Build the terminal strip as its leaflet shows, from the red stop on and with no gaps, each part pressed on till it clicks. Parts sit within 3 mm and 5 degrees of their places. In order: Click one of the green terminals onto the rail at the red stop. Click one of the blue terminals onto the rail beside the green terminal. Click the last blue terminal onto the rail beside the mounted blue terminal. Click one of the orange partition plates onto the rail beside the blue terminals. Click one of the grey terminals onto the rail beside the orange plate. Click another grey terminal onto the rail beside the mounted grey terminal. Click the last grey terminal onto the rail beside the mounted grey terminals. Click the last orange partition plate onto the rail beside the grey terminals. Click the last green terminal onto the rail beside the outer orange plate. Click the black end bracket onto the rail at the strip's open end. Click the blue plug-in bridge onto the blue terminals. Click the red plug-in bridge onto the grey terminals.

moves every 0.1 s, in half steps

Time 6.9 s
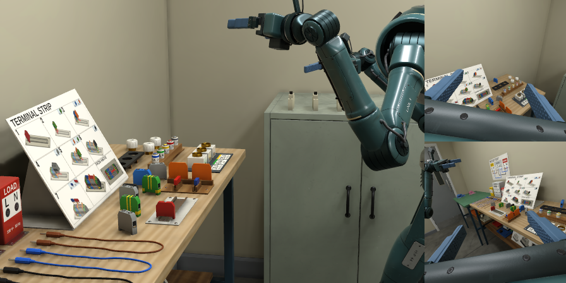C513 R580575788428507431431499572110e676618813 L521531663434507575574526562110e592592623

hold
B502501503
B508505512
B515510524
B523516536
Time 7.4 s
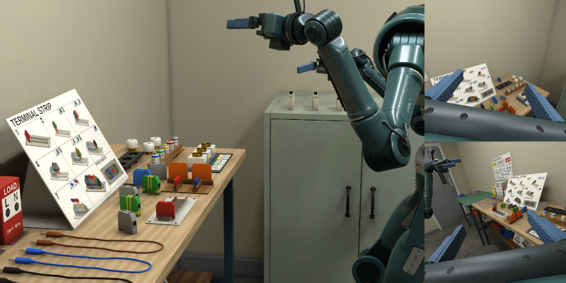C513 R572575784431507428427499569110e670618813 L519531656431507572571526566110e592592621

B529521547
B535525556
B539528564
B543532571
B545534575
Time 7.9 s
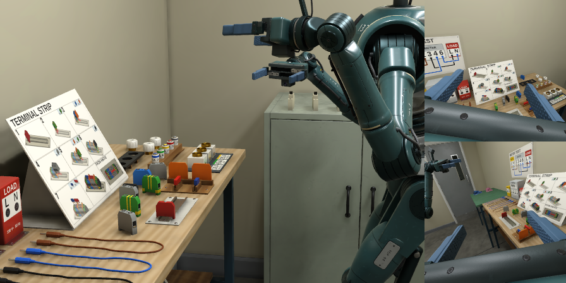C513 R536575757450507414413499550110e628618808 L514531620416507554554526580110e594592604

B547535577
B547535578
B546535577
B544533573
B542531568
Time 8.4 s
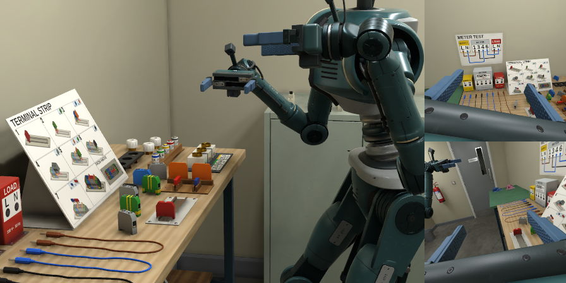C513 R503575713476507403403499524110e576618788 L520531576404507528529525592110e601592583

B537527561
B532523553
B526518543
B520514532
B512508519
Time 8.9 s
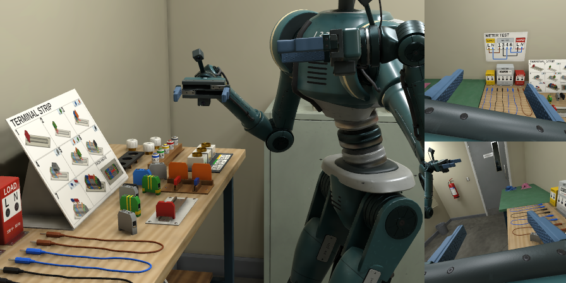C513 R490575684493507401400499507110e546618768 L530532551401507512514525596110e609592571

B505503508
hold
hold
hold
hold
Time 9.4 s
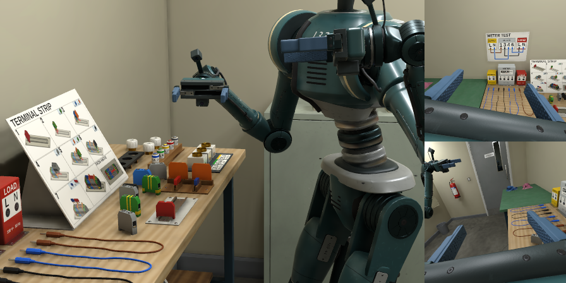C513 R490575683493507400400499507110e544618767 L530531551401507511513526596110e610592570

hold
hold
R484516494506504499460
R466536487514506496460
R450554481522510495460
R439566477528512494467
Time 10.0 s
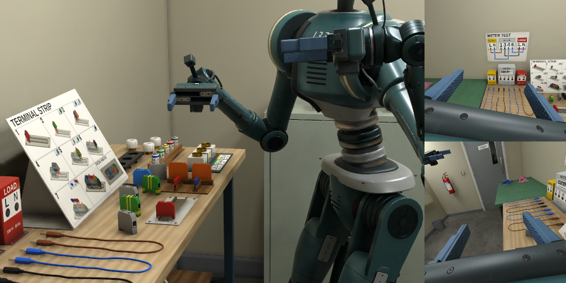C513 R483582681489517402401500511090e540617767 L530531551401507511513526596110e610592570

R432574475532514492500
R430576476532514492500
R431576478532514492500e454492475
R431574478532514492500
R430574476532514492500
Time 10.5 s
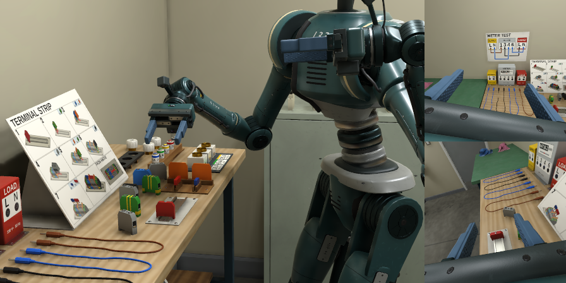C513 R465602674480545413403502523066e528615762 L530531551401507511513526596110e610592570

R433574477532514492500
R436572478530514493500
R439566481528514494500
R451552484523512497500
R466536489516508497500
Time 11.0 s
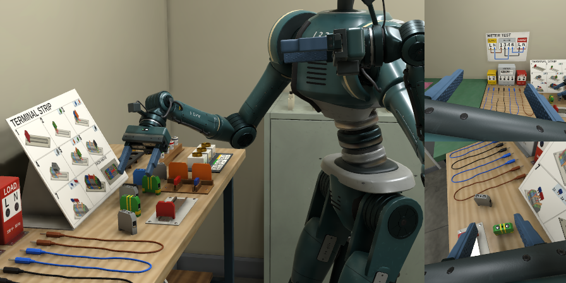C513 R449620669475567430406500535066e516611753 L530531551401507511513526596110e610592570

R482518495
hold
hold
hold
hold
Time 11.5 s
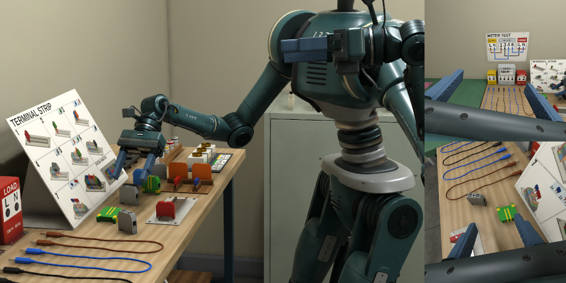C513 R446622668474570433407500536066e514610751 L530531551401507511513526596110e610592570

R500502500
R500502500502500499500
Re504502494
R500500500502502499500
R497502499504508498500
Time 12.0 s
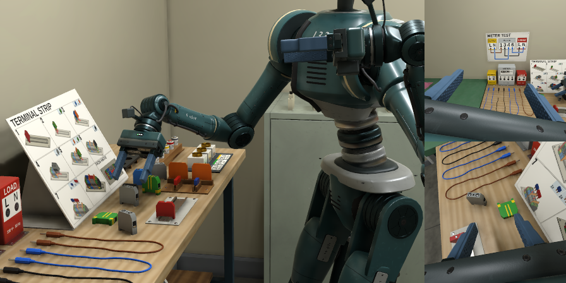C513 R446622668474571434407500537066e515610750 L530531551401507511513526596110e610592570

R493502499507516497500
R490504498512524492500
R490506498516530491500
R491506500516532491500
R491506500513532490500
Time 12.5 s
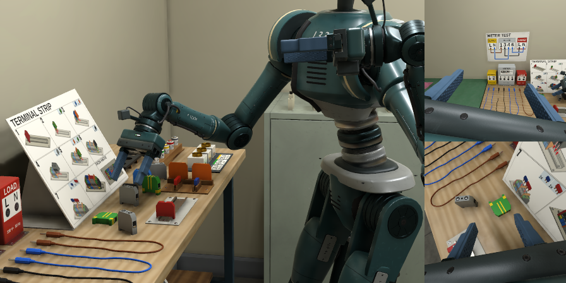C513 R444624668466579449417500556066e513610744 L530531551401507511513526596110e610592570

R491506500513532490500e483490477
R493506499513534490500e476482485
R494506501510534489500e473480488
R494506501508534488500e474478485
R495504498508534488500e473476484
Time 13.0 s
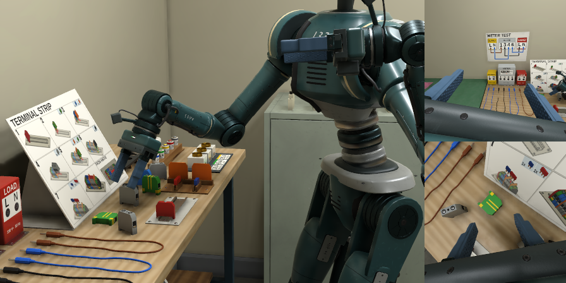C513 R442625668461587470439501579066e507606740 L530531551401507511513526596110e610592570

R495504498508534488500e473476484
R496504500506534489500e475476483
R496504500506534489500e477476482
R497504499505534487500e478474481
R497506499503534488500e480474480
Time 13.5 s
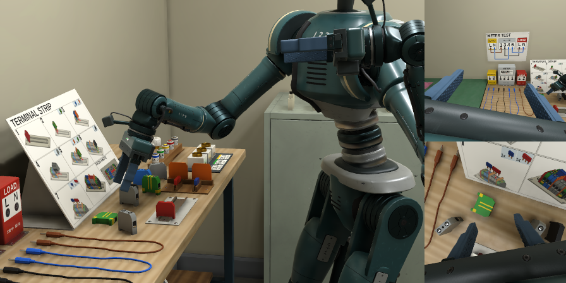C513 R441626668464593488468500595066e500599735 L530531551401507511513526596110e610592570

R497504499503534488500e480474480
R499504498503534488500e480474480
R499504498501534488500e483474481
R498504496499534487500e484474483
R497504499499534487500e484474483
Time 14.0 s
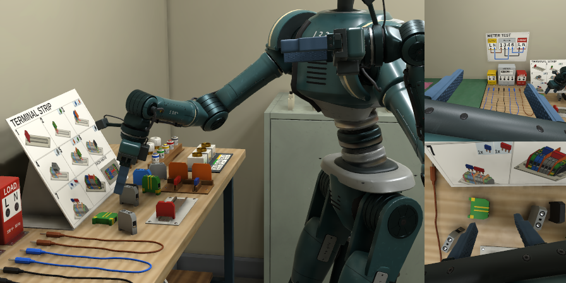C513 R441627667473596500499500600066e495592729 L530531551401507511513526596110e610592570

R497502499499534487500e486474482
R498502496499534487500e487474482
R499502494497534488500e488476483
R498504496497534488500e489476485
R498504496495534489500e488476488
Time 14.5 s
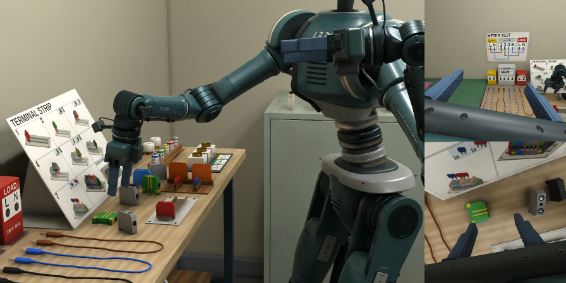C513 R440628667485599505531500595066e492585725 L530531551401507511513526596110e610592570

R498502495495534489500
R498502495493534490500e492482488
R499502494493534490500
R498502496493536490500
R498504495493536490500
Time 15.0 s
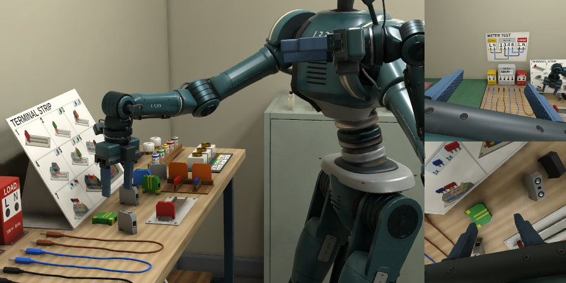C513 R440629665496600503561500580066e490581721 L530531551401507511513526596110e610592570

R498504495491534491500
R497502493491534491500
R497502493490534493500
R496502491490534493500
R497502493489534494500
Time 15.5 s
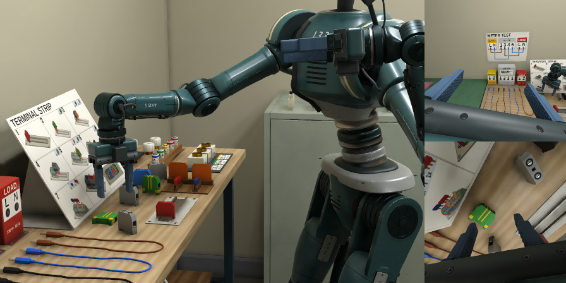C513 R439630663503600495583500556066e491580719 L530531551401507511513526596110e610592570

R495502494489534494500
R495502494489534494500
R494502492487534495500
R494502492487534495500
R494502492485534496500
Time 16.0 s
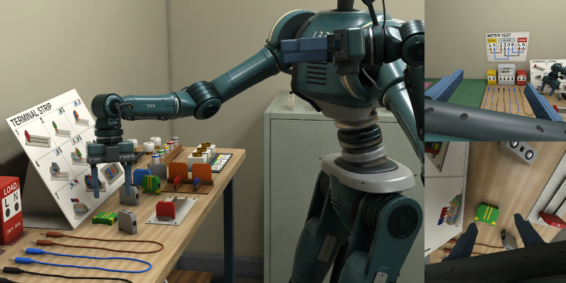C513 R437630661505598482596500527066e491582721 L530531551401507511513526596110e610592570

R493502490484534498500
R491502491484532498500
R491502491484532498500
R491500491484532498500
R491502491482532499500
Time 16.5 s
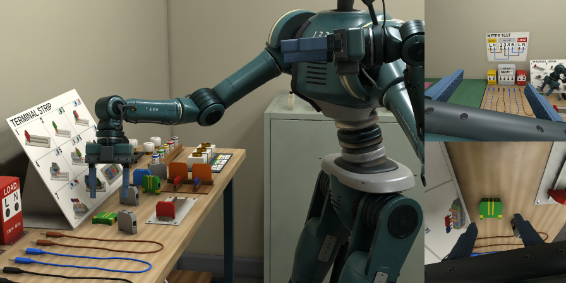C513 R435631659498595468600500496066e494588725 L530531551401507511513526596110e610592570

R489502490481530502500
R490502491483528501500
R492500492486522502500
R495500494490514502500
hold
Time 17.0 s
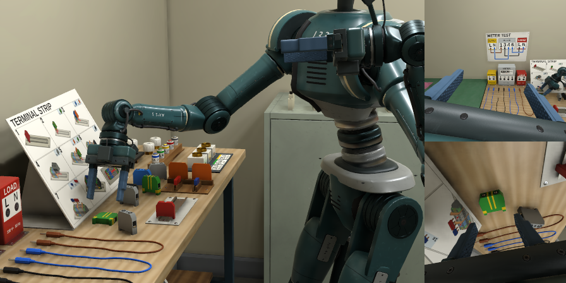C513 R433631656488589456596500474066e497594728 L530531551401507511513526596110e610592570

hold
R500500500500500500500
hold
R500504500
R503518501
R503534503
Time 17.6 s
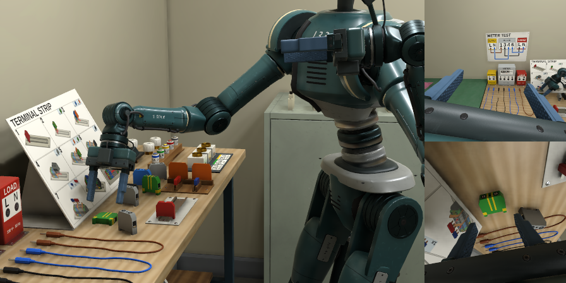C513 R433634656488589456596500473066e498595728 L530531551401507511513526596110e610592570

R503542501
R500542500
R500536500
R501528502
R500516500
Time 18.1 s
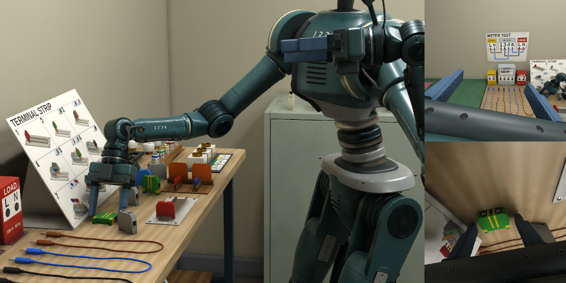C513 R434643657488589456596499473066e499597727 L530531551401507511513526596110e610592570

hold
hold
R500498500499500498460
R500500500499500498460
R500500500500500500460
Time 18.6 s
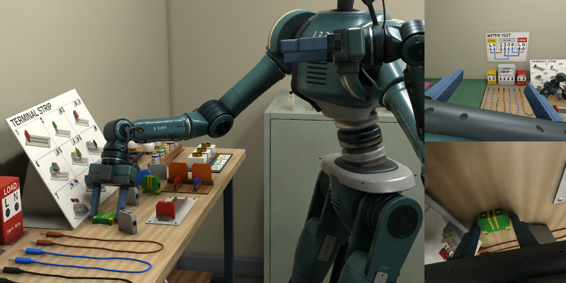C513 R434643656489589456596499473051e499596727 L530531551401507511513526596110e610592570

R500500500500500500460
R500500500500500500490
R498500501500500500490
R500500500500500500490
hold
R500492500
R500470500
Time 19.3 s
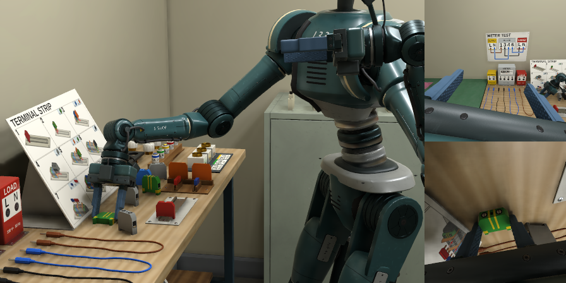C513 R434643656489589456596499473049e499596727 L530531551401507511513526596110e610592570

R501446502503498501500
R510436507509488500500e486484498
R517442510517478499500
R521466508521472497500
R520492511521470497500
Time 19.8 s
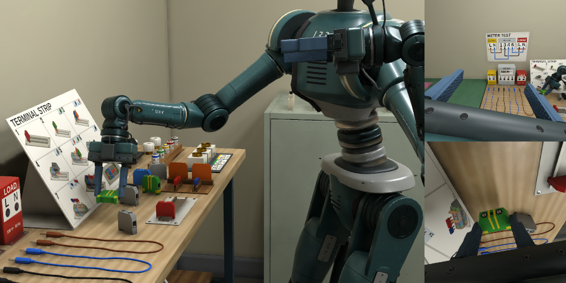C513 R436629658495593464599501487049e496592727 L530531551401507511513526596110e610592570

R521502513521470497500
R521502513520468500500
R518502512519466503500
R516502511519468503500
R516500511517468503500
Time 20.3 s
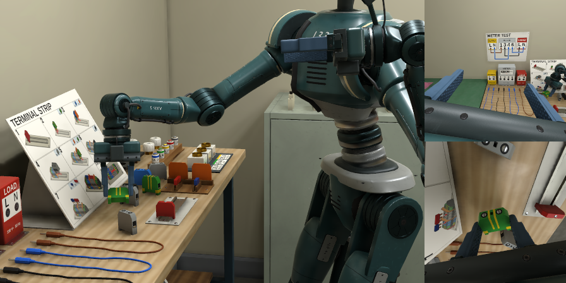C513 R441630661502598481599501517049e493587724 L530531551401507511513526596110e610592570

R515500509517466503500
R516502511515466504500
R513500510514466507500
R511500510514466507500
R510500509514466507500e492490508
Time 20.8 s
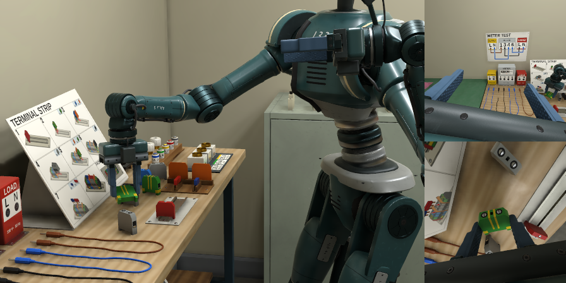C513 R445630664501600496588501547049e492585724 L530531551401507511513526596110e610592570

R512500508512466508500e490490513
R512500508512466508500
R510500507510466509500
R510500507511466510500
R510500507509466511500
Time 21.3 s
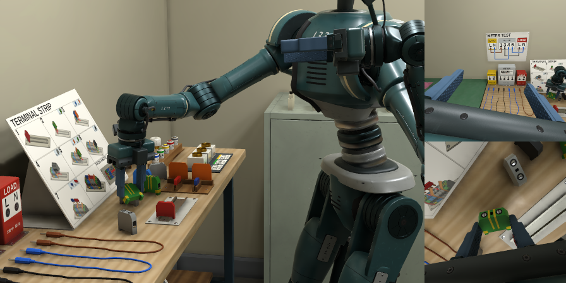C513 R448630666493600506569501573049e491584727 L530531551401507511513526596110e610592570

R510498507509466511500
R510498507508466512500
R509498505506466513500
R509500505506464513500
R509500505508464512500
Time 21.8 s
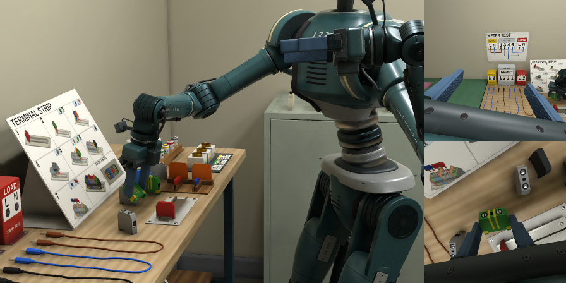C513 R450630668479597508542502591049e490585733 L530531551401507511513526596110e610592570

R509500505506466513500
R508498503503466512500
R508498503503466512500
R509498500501466513500
R510498502499466513500
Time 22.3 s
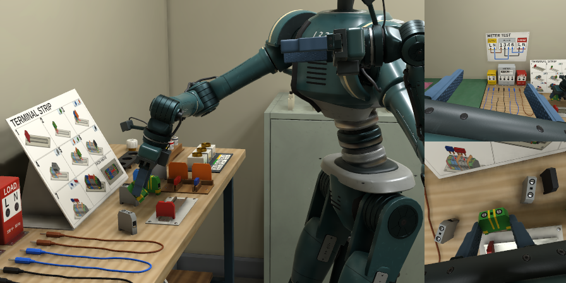C513 R452629669466594503510501599049e490585740 L530531551401507511513526596110e610592570

R510498502499466513500
R510498502500466515500
R511500500500464515500
R509498500498464514500
R510498502497466512500
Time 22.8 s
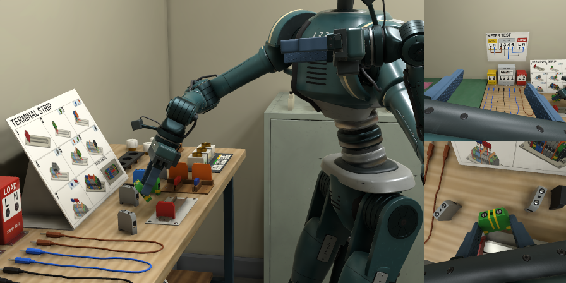C513 R455629669455588489477501597049e491585750 L530531551401507511513526596110e610592570

R512496501495466513500
R513498499493466514500
R513498499493466514500
R513498499492466512500
R513496499492466512500
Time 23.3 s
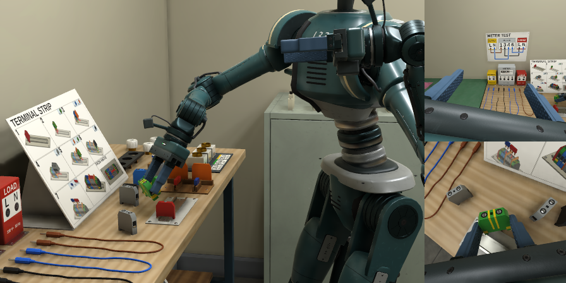C513 R458629669451581469448501585049e493584761 L530531551401507511513526596110e610592570

R515496500490466513500
R517496499490466511500
R515496500488466512500e520500544
R515496500488466512500
R518496501485468511500
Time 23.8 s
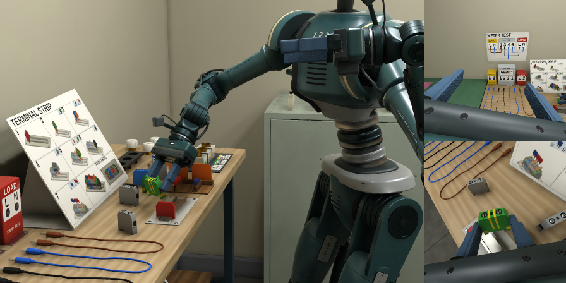C513 R462628669456572446423501564049e497583773 L530531551401507511513526596110e610592570

R520494500484468509500
R521494502484468509500
R521492502483468510500
R522490501482468508500
R522490501482468508500
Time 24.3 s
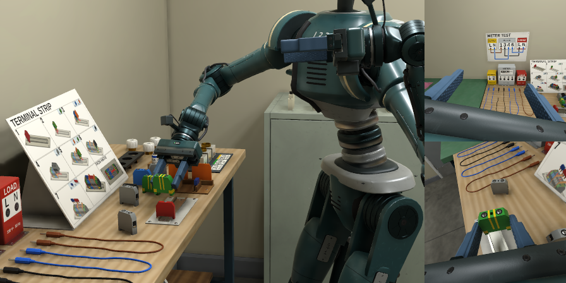C513 R467626669470558425408501538049e501578782 L530531551401507511513526596110e610592570

R522494501481472506500
R517512495483478505500
R510532489486484504500
R504542485493490503500
R499540487
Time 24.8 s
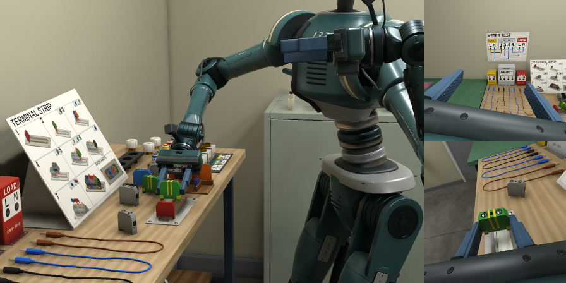C513 R471631667482546413402500520049e498574781 L530531551401507511513526596110e610592570

R501524493
hold
hold
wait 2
R499502498
R496504495
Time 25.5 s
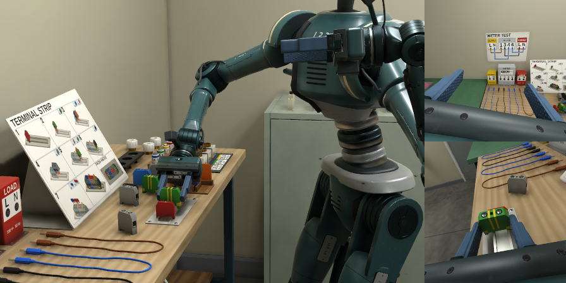C513 R471634666482547413402500520049e498576780 L530531551401507511513526596110e610592570

R496506491
R493506490502502499500
R494506492
R496506491
R496506491
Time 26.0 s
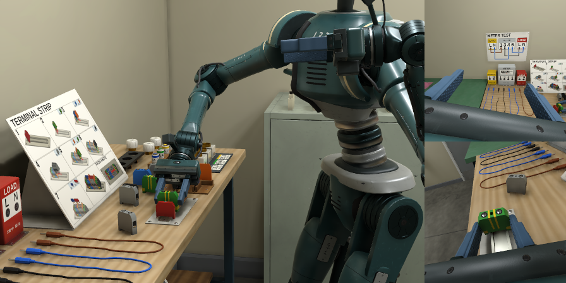C513 R470636664482547414402500521049e497578777 L530531551401507511513526596110e610592570

R495506494
R497508497
R499508498
R500510500
R500512500
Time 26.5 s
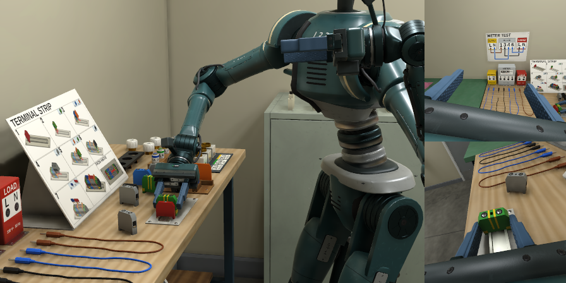C513 R469638663482547414402500521049e496579776 L530531551401507511513526596110e610592570

R500512500502502499500
R501516502
R501520502504500500500
R501526502
R501530502507500497500
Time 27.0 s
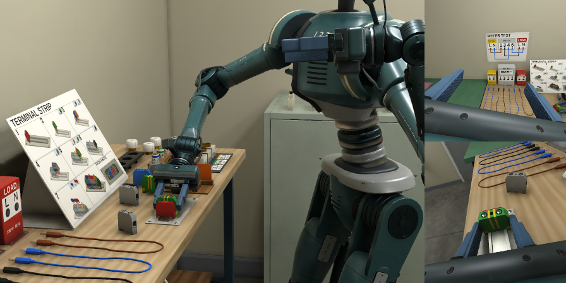C513 R469638662481546413402499521049e497580776 L531531551401507511513526596110e610592570

R501534502
R501540502
R501544502510500498500
R499548503
R497502499500500500500
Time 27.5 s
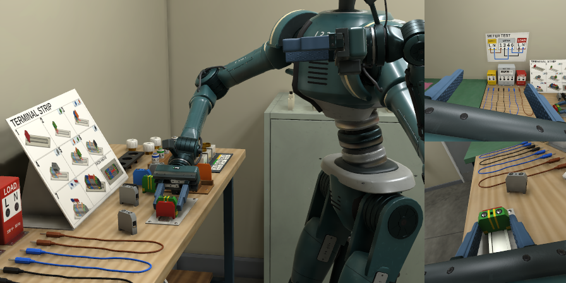C513 R469639662481545413402499521049e497580775 L531531551401507511513526596110e610592570

hold
hold
hold
hold
hold
R500500500
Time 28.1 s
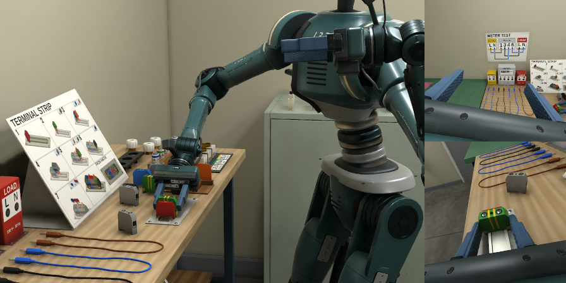C513 R469639662481546413402499521049e498581776 L530531551401507511513526596110e610592570

hold
hold
hold
R500500500500500500510
R500500500500500500508
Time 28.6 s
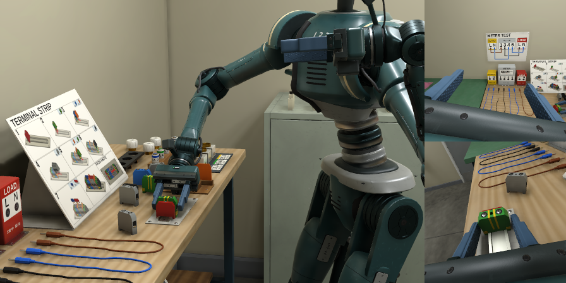C513 R469638662481545413402499521059e498581776 L530531551401507511513526596110e610592570

hold
R500502500
R500498500
R500480504
R499458512502500499509
R497440523512500497500
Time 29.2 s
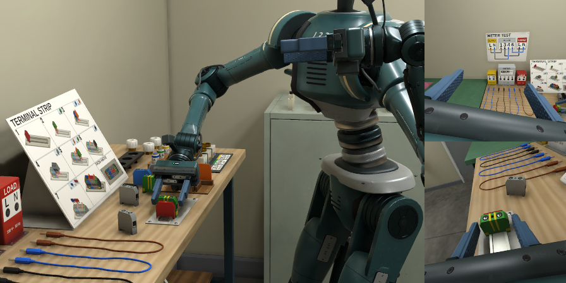C513 R469634664481546413402499521062e498578778 L530531551401507511513526596110e610592570

R495434533522500495500
R491448539528500494500
R487466545532500492500e481414506
R478480564530500493500
R468488586524500494500
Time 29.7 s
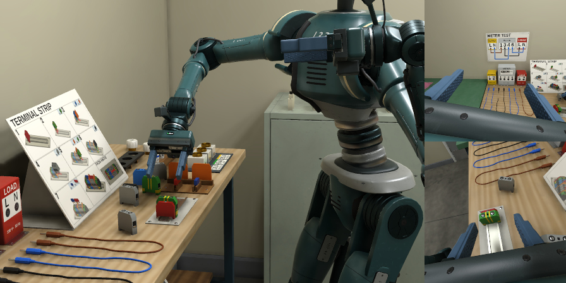C513 R466622674484565425402500521066e494557783 L530531551401507511513526596110e610592570

R466498596515500495500
R464504597510500498500
R462510596
R464514595
R464514595
